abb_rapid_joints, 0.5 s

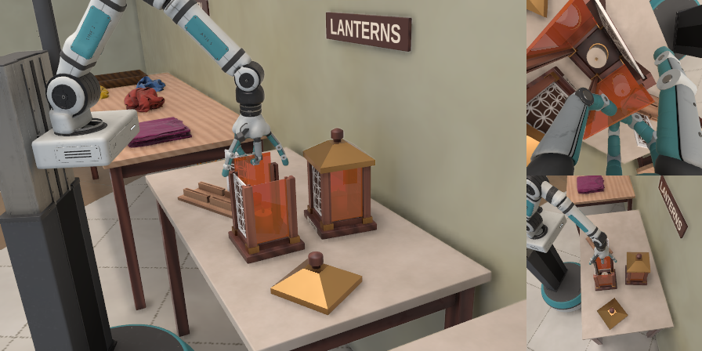R joints 3 27 112 7 44 -121, 540 -6 229, -5 8 -100, -39 92 10, 1, tips 0 -8 132, 90 -29 145, 6 7 133, -6 7 134, -89 -29 145. Torso joints 756. Base. Camera 663 -1412 730, -6 93 -36, 100 4 -7
MoveAbsJ [3.3,27.2,111.6,6.7,44.4,-121.2], vmax, fine, tool0;
g_MoveTo 1.3;
Set_thumb [0.0,-7.6,132.4];
Set_index [89.6,-29.1,145.3];
Set_middle [5.5,7.3,133.3];
Set_ring [-5.9,7.2,133.7];
Set_little [-89.0,-28.7,145.4];
Set_torso [755.9];
Set_base [0.0,0.0,0.0];

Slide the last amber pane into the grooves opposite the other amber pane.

MoveAbsJ [3.2,31.3,111.8,7.3,40.0,-121.9], vmax, fine, tool0;
g_MoveTo 0.0;
Set_thumb [0.0,4.4,123.2];
Set_index [90.3,-29.3,144.7];
Set_middle [-4.4,-6.7,117.3];
Set_ring [3.2,-4.8,120.7];
Set_little [-89.6,-28.8,145.0];
